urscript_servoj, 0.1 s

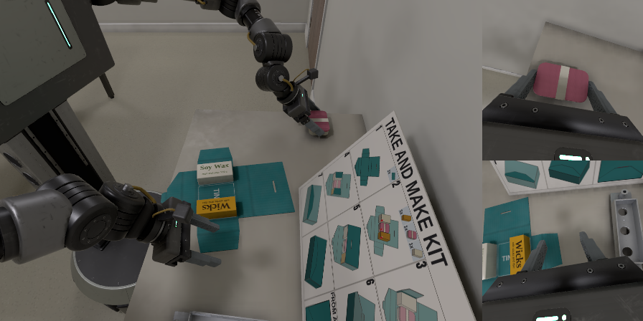R joints 94 28 -124 113 -25 -38 -55, 576 -105 856, 57 35 -74, 53 -85 0, 64. L joints 68 49 -89 93 -46 -52 -43, 650 404 807, 64 27 -72, 39 -92 0, 94. Torso joints 704. Camera 766 -302 1397, -33 58 -74, 90 44 -5
servoj([1.6417, 0.4953, -2.1601, 1.9708, -0.4417, -0.6635, -0.9566]) # right
rq_move(106) # right
servoj([1.1900, 0.8521, -1.5512, 1.6198, -0.8021, -0.9139, -0.7455]) # left
rq_move(36) # left
set_torso([0.704])

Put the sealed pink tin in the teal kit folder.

servoj([1.6401, 0.4958, -2.1606, 1.9701, -0.4393, -0.6640, -0.9590]) # right
servoj([1.2500, 0.8599, -1.5333, 1.6904, -0.9320, -0.9051, -0.6677]) # left
rq_move(40) # left
